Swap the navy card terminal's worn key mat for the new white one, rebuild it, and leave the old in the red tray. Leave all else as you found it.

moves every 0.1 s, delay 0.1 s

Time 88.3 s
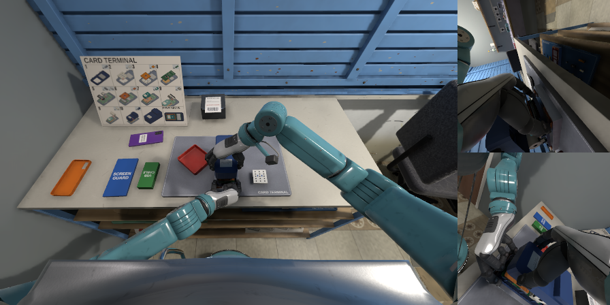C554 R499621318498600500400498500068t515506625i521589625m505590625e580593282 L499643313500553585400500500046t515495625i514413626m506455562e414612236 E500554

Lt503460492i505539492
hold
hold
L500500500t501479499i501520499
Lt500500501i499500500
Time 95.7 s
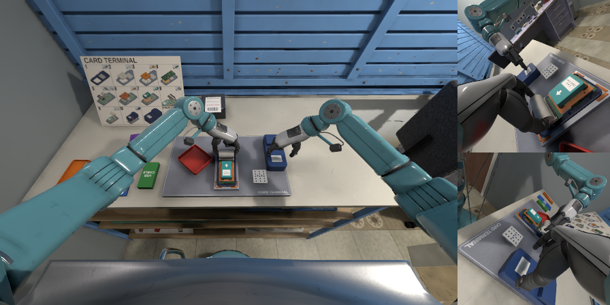C554 R548631336499600505400499501046t515504624i515586625m506544575e603587274 L499633341501600500400501499036t515488625i515419626m506456574e432589288 E500554

Rt500512500i500488500 Lt500494499i500506499m500500497
Rt500511500i500488500 Lt501493499i501507499m500500497
Rt500509500i500488500 Lt501492499m500500497
Rt500509500i500489500 Lm500500497
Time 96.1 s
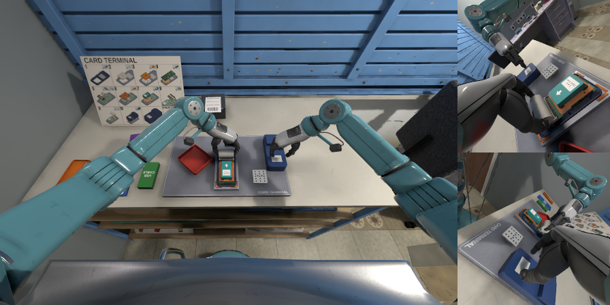C554 R548631336499600505400499501023t515519624i515570626m506543574e603587274 L499633341501600500400501499035t515488624i515420625m506456570e432589288 E500554

Rt500509500i500494500 Lt500493500m500500497
Rt500507500i500498500
Rt500503499i500494498m500500499 Lm500500497
Rt500501500i500499500m501500500
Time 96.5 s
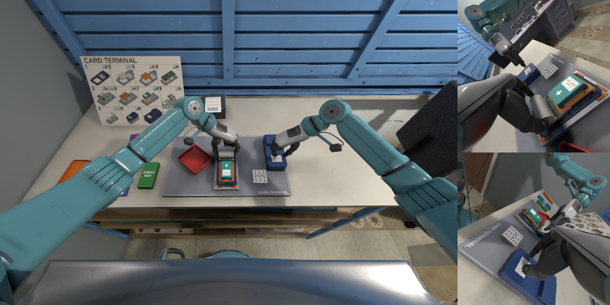C554 R548631336499600505400499501010t515528624i516563626m506543574e603587274 L499633341501600500400501499035t515488625i516420625m506456567e432589288 E500554

Rm501500500
Rt500504500i500498500m500500499
Rt500502500i500501500m499500500
R499499499t500502500i500499500 L500499500
R495493498502499500500t500502500i500502500m500500501 L501494501
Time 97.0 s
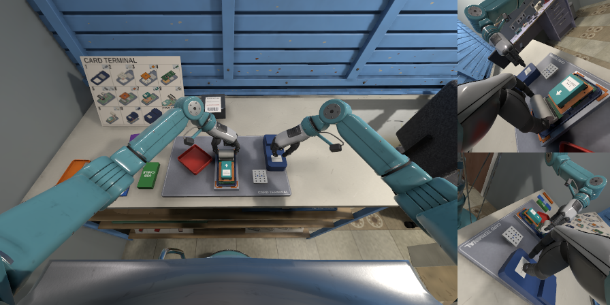C554 R548631336499600505400499501006t515531624i516560625m506543574e603587274 L499633341501600500400501499035t515488625i516420625m506456565e432589288 E500554

R488487496504499500500 L501489504500498500500
R474487491509500500500 L504490513500493500500
R461492486514500500500 L506494524499487500500
R454496483516500500500 L507499530499483500500
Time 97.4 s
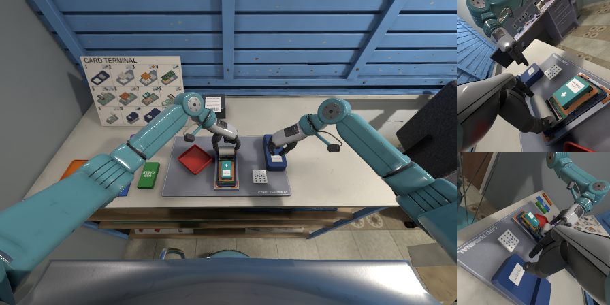C554 R543627335500599511400500501005t516532624i516561625m506544575e604587272 L500630344501600500400501494035t515488625i516420625m506456565e433587289 E500554

R452499483517499500500 L508502531499482500500
R451500483517499500500 L508509531500481500500
R452500483517499501500 L508516531500482500500
R454500484517500501500 L505525523500487500500
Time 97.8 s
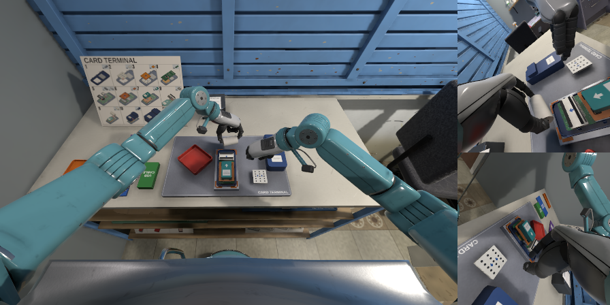C554 R523626329500594535400500500005t516533624i516561625m506544575e599594269 L503631357501600498405501469035t515488625i516420625m506456565e441583293 E500554

R457502485516500500500 L503529513501493500500
R468505489512499500500 L501523505501497500500
R480507493507499500500 L500513502e504497501
R491507497503500500500 L500506501e499496502
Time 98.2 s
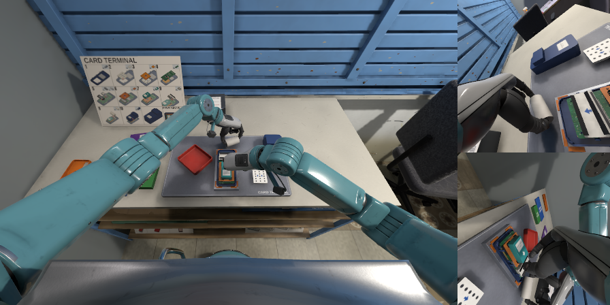C554 R506626323499584555400500499005t516533624i516561625m506544575e590602265 L505641363502600498410501457035t515488625i516420625m506456565e449581294 E500554

R497504499 L500504501e499497501
R499501499501500500500 L500503500
hold
R500500500
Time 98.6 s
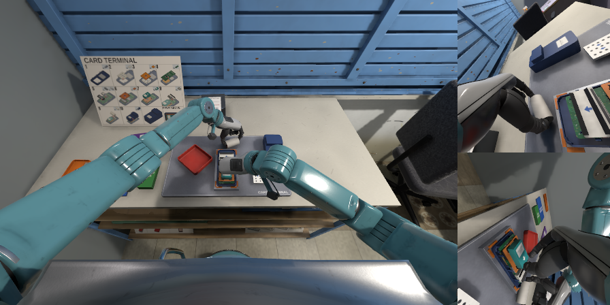C554 R503628322500582557400500499005t516533624i516561625m506544575e588603264 L505643363502600498410501457035t515488625i516420625m506456565e449580295 E500554

hold
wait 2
Lt500496500i500503500
Lt500501500i500501500
Li500499500
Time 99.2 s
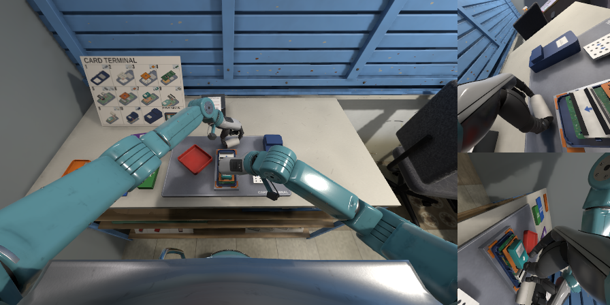C554 R503628322500582557400500499005t516533624i516561625m506544575e588603264 L505643363502600498410501457035t515488625i516420625m506456565e449580295 E500554

Lt500502500i500498500
Lt500502500i500498500
Lt500503500i500497500
Lt500505500i500494500m500500504
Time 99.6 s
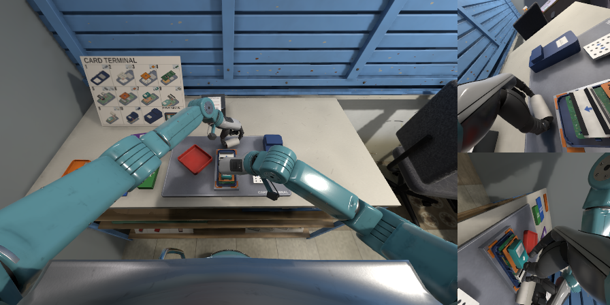C554 R503628323500582557400500499005t516533624i516561625m506544575e588603264 L505643363502600498410501457038t515490625i515418625m506456565e449580295 E500554

Lm500500506
Lm500500506
Lm500500505
R498501502 L500495499m500500504
